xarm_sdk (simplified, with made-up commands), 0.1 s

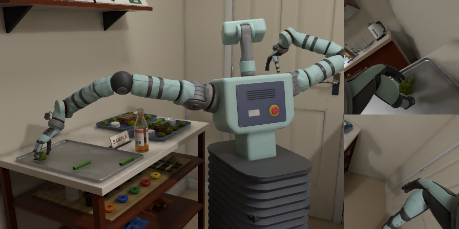R 355 -339 277, 0 0 -100, 100 0 0, 81, tips 13 -10 103, 18 89 104, 3 90 105. L 211 847 23, 13 16 -98, 79 -61 0, 45, tips 13 -11 105, 20 -68 106, 5 -68 105. Base. Camera -1177 796 508, 91 -33 -25, -35 -94 -2
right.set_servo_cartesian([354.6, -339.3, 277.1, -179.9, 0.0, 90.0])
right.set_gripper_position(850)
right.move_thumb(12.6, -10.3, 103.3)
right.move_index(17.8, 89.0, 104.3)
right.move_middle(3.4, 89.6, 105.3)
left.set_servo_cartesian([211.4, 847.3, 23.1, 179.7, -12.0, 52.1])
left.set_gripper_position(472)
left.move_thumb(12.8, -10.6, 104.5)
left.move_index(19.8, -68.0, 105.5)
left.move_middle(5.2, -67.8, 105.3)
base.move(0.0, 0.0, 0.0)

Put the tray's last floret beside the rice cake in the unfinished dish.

right.set_servo_cartesian([354.2, -339.3, 277.2, -179.9, 0.0, 90.0])
left.set_servo_cartesian([211.0, 847.0, 22.6, 179.7, -12.0, 52.1])
left.set_gripper_position(258)
left.move_thumb(12.8, -21.2, 104.5)
left.move_index(19.8, -56.5, 105.5)
left.move_middle(5.2, -56.2, 105.2)
base.move(0.1, -0.1, 0.0)
